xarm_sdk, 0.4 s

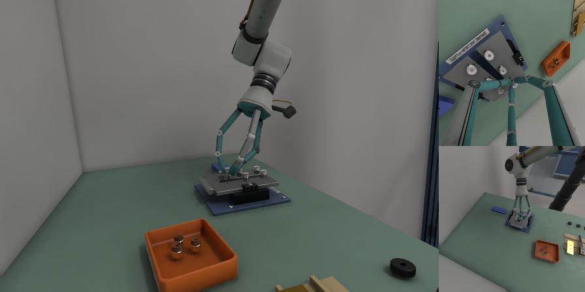R 499 -341 948, 52 20 -83, 77 30 56, 10, tips 0 -8 198, 12 5 199, -11 6 199. Base. Camera 713 191 1111, -33 -92 -19, -94 35 -6
arm.set_servo_cartesian([498.6, -341.0, 947.5, 146.0, 0.2, 111.1])
arm.set_gripper_position(48)
arm.move_thumb(0.0, -8.4, 198.1)
arm.move_index(11.7, 5.4, 199.0)
arm.move_middle(-11.2, 5.9, 199.2)
base.move(0.0, 0.0, 0.0)

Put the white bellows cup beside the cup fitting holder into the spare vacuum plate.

arm.set_servo_cartesian([503.4, -339.6, 936.6, 145.9, 0.2, 111.1])
arm.set_gripper_position(0)
arm.move_thumb(0.0, -7.9, 197.7)
arm.move_index(6.2, 3.7, 197.0)
arm.move_middle(-5.6, 4.4, 197.7)
base.move(0.0, -0.1, 0.0)
